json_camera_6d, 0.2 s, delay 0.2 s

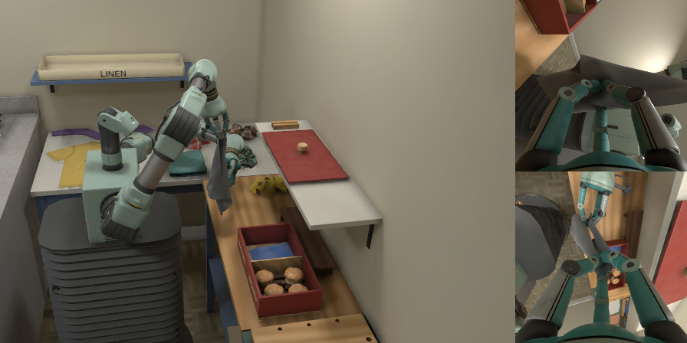R -128 -127 1768, 21 80 57, 91 5 -40, 0, tips 0 -4 147, 8 2 148, -6 6 148. L -122 39 1900, -10 62 -78, 52 -63 -57, 3, tips 0 9 147, 8 -5 147, -8 -5 148. Base. Camera 1156, 4 -87 -49
{"right": {"position": [-0.128, -0.127, 1.768], "rotation": [0.347, -0.603, 0.718, 0.915, 0.049, -0.401], "gripper": 0.000, "thumb": [0.000, -0.004, 0.147], "index": [0.008, 0.002, 0.148], "middle": [-0.006, 0.006, 0.148]}, "left": {"position": [-0.122, 0.039, 1.900], "rotation": [0.850, 0.458, 0.260, 0.517, -0.634, -0.575], "gripper": 0.003, "thumb": [0.000, 0.009, 0.147], "index": [0.008, -0.005, 0.147], "middle": [-0.008, -0.005, 0.148]}, "base": [0.000, 0.000, 0.000]}

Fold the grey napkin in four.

{"right": {"position": [-0.128, -0.127, 1.768], "rotation": [0.346, -0.603, 0.718, 0.915, 0.049, -0.400], "gripper": 0.032, "thumb": [0.000, 0.020, 0.132], "index": [-0.023, -0.013, 0.123], "middle": [0.023, -0.013, 0.124]}, "left": {"position": [-0.121, 0.039, 1.901], "rotation": [0.850, 0.458, 0.260, 0.517, -0.634, -0.575], "gripper": 0.000, "thumb": [0.000, 0.003, 0.145], "index": [0.000, 0.000, 0.146], "middle": [-0.002, -0.001, 0.145]}, "base": [0.000, 0.000, 0.000]}
